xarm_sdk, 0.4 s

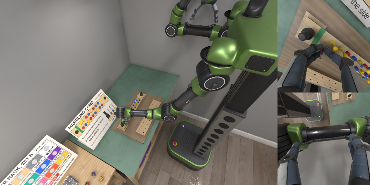R 260 -219 1526, 0 0 -100, 100 0 0, 126, tips 0 -75 146, 12 74 147, -12 74 147. L 577 388 863, 0 0 -100, 59 -81 0, 1, tips 0 8 145, 12 -9 147, -12 -10 147. Base. Camera 77 759 1898, 42 -50 -76, -83 -55 -9
right.set_servo_cartesian([260.3, -218.7, 1525.6, -179.9, 0.1, 90.0])
right.set_gripper_position(850)
right.move_thumb(0.0, -74.8, 145.6)
right.move_index(11.5, 73.6, 146.7)
right.move_middle(-11.5, 73.6, 146.7)
left.set_servo_cartesian([576.6, 387.6, 862.8, -179.9, -0.1, 35.9])
left.set_gripper_position(4)
left.move_thumb(0.0, 8.4, 145.5)
left.move_index(11.5, -8.8, 146.8)
left.move_middle(-11.5, -10.0, 146.6)
base.move(0.0, 0.0, 0.0)

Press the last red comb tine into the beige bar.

right.set_servo_cartesian([260.1, -218.7, 1525.7, -179.9, 0.0, 90.0])
left.set_servo_cartesian([576.3, 387.6, 859.7, -179.9, -0.1, 35.9])
left.set_gripper_position(0)
left.move_thumb(0.0, 3.1, 143.4)
left.move_index(11.5, -4.6, 145.4)
left.move_middle(-11.5, -5.4, 145.0)
